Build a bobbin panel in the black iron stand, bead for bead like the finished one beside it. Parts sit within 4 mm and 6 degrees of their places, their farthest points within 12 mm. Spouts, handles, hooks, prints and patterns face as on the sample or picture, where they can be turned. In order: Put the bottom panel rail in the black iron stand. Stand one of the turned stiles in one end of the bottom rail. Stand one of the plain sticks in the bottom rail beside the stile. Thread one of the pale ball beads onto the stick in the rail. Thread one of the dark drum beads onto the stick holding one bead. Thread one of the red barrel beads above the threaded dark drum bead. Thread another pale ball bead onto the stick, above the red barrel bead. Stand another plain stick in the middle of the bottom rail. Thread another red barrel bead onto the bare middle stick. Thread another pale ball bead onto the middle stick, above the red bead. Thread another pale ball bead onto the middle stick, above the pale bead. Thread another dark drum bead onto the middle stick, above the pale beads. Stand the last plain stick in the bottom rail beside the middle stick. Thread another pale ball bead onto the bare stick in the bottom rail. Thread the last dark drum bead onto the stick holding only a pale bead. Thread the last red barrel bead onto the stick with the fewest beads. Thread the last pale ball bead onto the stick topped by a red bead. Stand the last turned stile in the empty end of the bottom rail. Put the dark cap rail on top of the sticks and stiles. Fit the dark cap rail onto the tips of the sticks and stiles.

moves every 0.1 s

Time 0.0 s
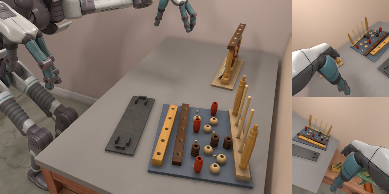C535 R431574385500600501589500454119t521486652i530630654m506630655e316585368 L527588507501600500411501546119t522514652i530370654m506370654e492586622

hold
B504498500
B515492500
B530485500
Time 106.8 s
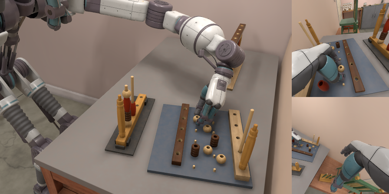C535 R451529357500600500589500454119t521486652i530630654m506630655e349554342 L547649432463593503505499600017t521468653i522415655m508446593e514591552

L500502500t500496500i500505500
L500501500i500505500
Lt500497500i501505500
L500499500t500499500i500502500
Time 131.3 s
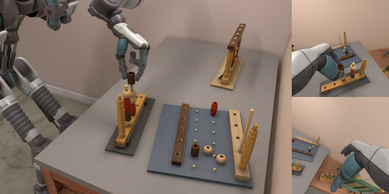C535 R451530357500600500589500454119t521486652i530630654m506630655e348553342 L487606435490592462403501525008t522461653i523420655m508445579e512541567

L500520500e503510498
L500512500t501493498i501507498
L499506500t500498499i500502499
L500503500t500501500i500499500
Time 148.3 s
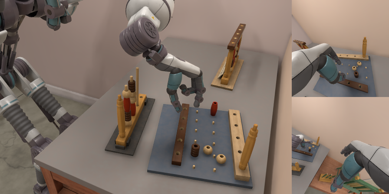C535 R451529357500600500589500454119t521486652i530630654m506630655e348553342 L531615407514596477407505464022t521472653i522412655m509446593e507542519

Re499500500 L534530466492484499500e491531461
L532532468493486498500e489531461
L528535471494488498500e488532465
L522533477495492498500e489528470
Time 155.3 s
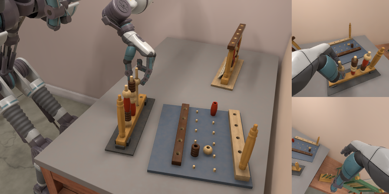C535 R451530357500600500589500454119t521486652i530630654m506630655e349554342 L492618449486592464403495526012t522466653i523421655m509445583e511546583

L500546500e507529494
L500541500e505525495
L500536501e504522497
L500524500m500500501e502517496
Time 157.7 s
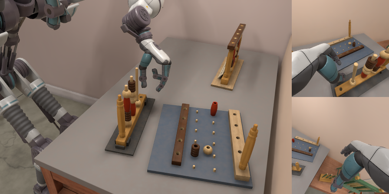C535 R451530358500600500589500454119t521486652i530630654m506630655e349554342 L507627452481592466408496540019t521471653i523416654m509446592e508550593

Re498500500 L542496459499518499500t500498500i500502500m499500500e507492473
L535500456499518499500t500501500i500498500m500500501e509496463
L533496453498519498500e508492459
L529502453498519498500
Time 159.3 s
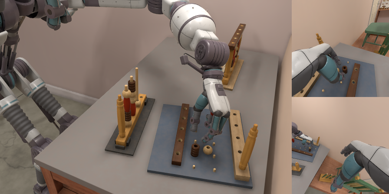C535 R451529357500600500589500454119t521486652i530630654m506630655e349554342 L541635397468593483455501589019t521470653i523415654m509446593e515568538

hold
hold
L500500500
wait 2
L500503497
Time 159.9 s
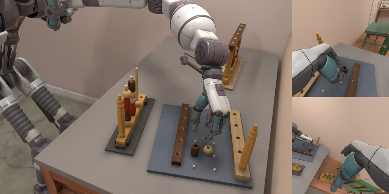C535 R451529357500600500589500454119t521486652i530630654m506630655e349554342 L541635397468593483454501589019t521470653i523415654m509446593e515568538

L501506495
L500512492
L498517491
L495521492500500501500e498509491
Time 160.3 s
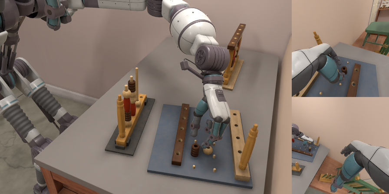C535 R451529357500600500589500454119t521486652i530630654m506630655e349554342 L541639395468593483455501589019t521470653i523415654m509446593e514571535

L494520495t500499500
L495515497t500495500i500503500
L496510498
Lt500496500i500503500
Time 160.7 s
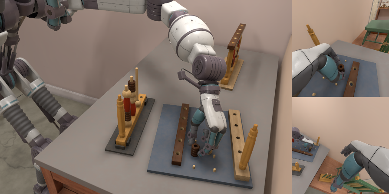C535 R451529357500600500589500454119t521486652i530630654m506630655e349554342 L539646393467593483455500589014t522466653i523417654m509446593e514574533

L499502500t500497500i500503500
Lt500497500i501503500
Lt500497500i501503500
L500499500t499497500i500503500
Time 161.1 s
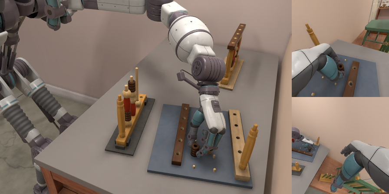C535 R451529357500600500589500454119t521486652i530630654m506630655e349554342 L539647393467593483455500589010t522463653i524419655m509446593e514574533

L500495500t500499500i500501500
L500490500t500496499i500504499m500500498
L499481502500499500500t501492498i501507498m500501496
L497472505i501508498e502478509
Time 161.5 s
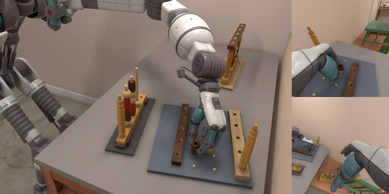C535 R451530357500600500589500454119t521486652i530630654m506630655e349554342 L539644393467593483454500589008t521462653i523420655m509446592e514572534

L492463513500496500500t501491498i501509498m500500496
L486460522500492500500m500500496
L481461532500488500500i501508498m500500496
L477465538500486500500m500500496
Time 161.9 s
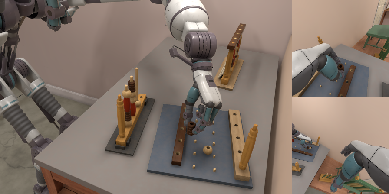C535 R451530357500600501589500454119t521486652i530630654m506630655e349554342 L534628401469593479445501583007t521462653i523421655m509446586e515555545

L475469542501485500500e493447543
L474472543501484501500t501492498m500500496e490451541
L473474542501483501500
L473475542501483501500
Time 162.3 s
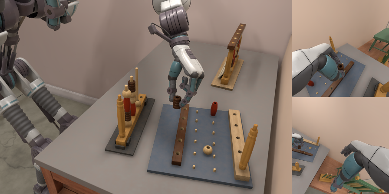C535 R451529357500600501589500454119t521486652i530630654m506630655e349554342 L523615418475593472427501569007t521462653i523421654m509446581e511536563

L473475543501482501500m500499498
L473475543501482500500e488480536
L472475543501483500500e487481534
L471476542502484501500m500499499e488486532
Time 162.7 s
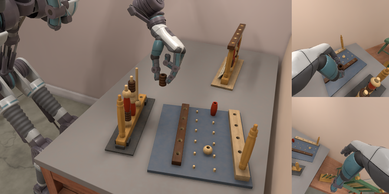C535 R451530357500600501589500454119t521486652i530630654m506630655e349554342 L512605435483592465412502548008t521462653i523421654m509445579e506528579

L470477542502485501500e492501532
L471479541502486500500
L474482536502489501500
L476485528501492501500e496506518
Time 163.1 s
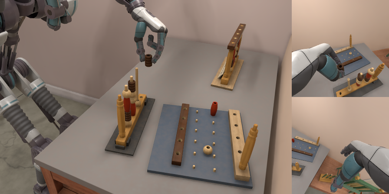C535 R451529357500600501589500454119t521486652i530630654m506630655e349554342 L500596452490592463404501530008t521462653i523421654m509445579e502527592

L479492517e500510510
L484498507502498500500
L490502498
L494503493
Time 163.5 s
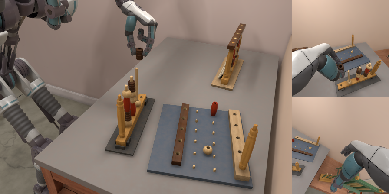C535 R451529357500600500589500454119t521486652i530630654m506630655e349554342 L493594456491593463403501525008t521462653i523421654m509445579e503529594

L498503494
hold
hold
hold
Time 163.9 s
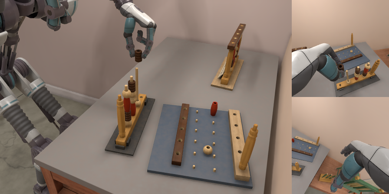C535 R451530357500600500589500454119t521486652i530630654m506630655e349554342 L493594455491593464403501525008t521462653i523421654m509445579e503529592

hold
hold
L499502496500500501500
L498503492499500501500
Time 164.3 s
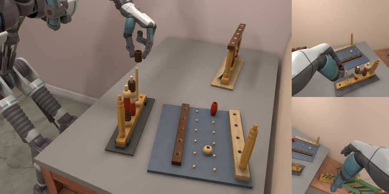C535 R451529357500600500589500454119t521486652i530630654m506630655e349554342 L493594454491593464403500525008t521462653i523421654m509445579e503529591

L496505488499500501500
L496507486499500502500
L497509489
L499510495e503503494
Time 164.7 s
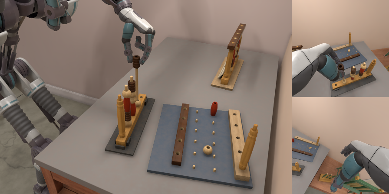C535 R451530357500600500589500454119t521486652i530630654m506630655e349554342 L491597449489592463403498526008t521462653i523421654m509445579e506530586

L500511500e501501498
L500513501
L499518501
L499525500
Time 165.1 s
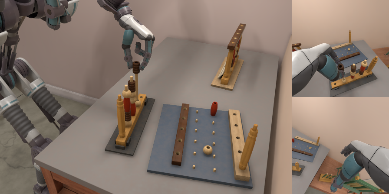C535 R451529357500600500589500454119t521486652i530630654m506630655e349554342 L491604449489592462403499526008t521462653i523421654m509445579e507532585

L500534500e507519494
L500540500e508522493
L499543500e508523491
L499542500e508525492
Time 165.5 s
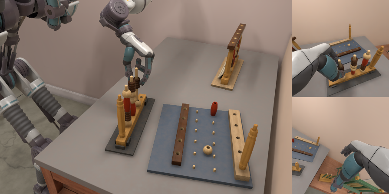C535 R451529357500600500589500454119t521486652i530630654m506630655e349554342 L491621449488592463403498526008t521462653i523421654m509445579e510541582

L500537500e506522492
L500531501e505520496
L500522500e503513495
L500514500t501494499i501506499
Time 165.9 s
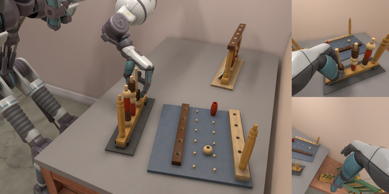C535 R451530357500600500589500454119t521486652i530630654m506630655e349554342 L491632449488592463403498526008t521462653i523421655m509445579e512549579

L500507500t500498500i500502500
Lt500501500i500499500
L500501500
L500501500t500501500
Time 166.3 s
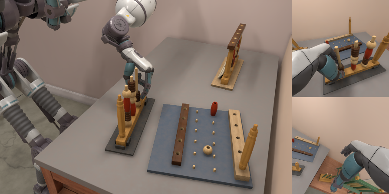C535 R451529357500600500589500454119t521486652i530630654m506630655e349554342 L491634449489592462403498526011t521463653i523419655m509445579e512550579

Li500499500
Lt500503500i499497500
Lt500507500i499494500m500501504
Lt500506500m500500507
Li500498500m500500507
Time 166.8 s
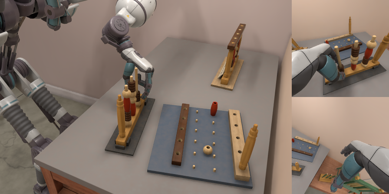C535 R451530357500600500589500454119t521486652i530630654m506630655e349554342 L491634449489592463403498526017t521468653i522415655m509445581e512550579

L500499500m499500508
L501496502m500500503
L502491505m500500503
L504483510m500500503
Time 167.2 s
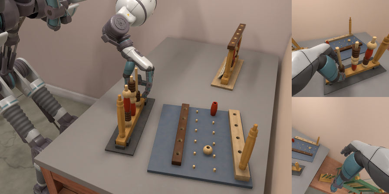C535 R451530357500600500589500454119t521486652i530630654m506630655e349554342 L491632450489592462403498526020t521470653i523414655m509445589e512549580

L507476513e492486522
L518473514m500500502e490484529
L531476512500500500500t501499500m500500502e489487529
L545484508e490492525
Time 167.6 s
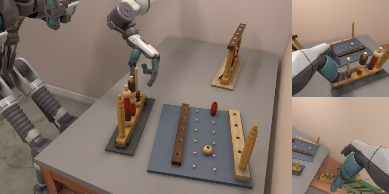C535 R451529357500600500589500454119t521486652i530630654m506630655e349554342 L496623455489592462403499525020t521470653i523414655m509446592e508544591

L553492503500499500500e494499518
L557497500500499499500e497503511
L558498498e499502505
L557502497500499499500e501503498
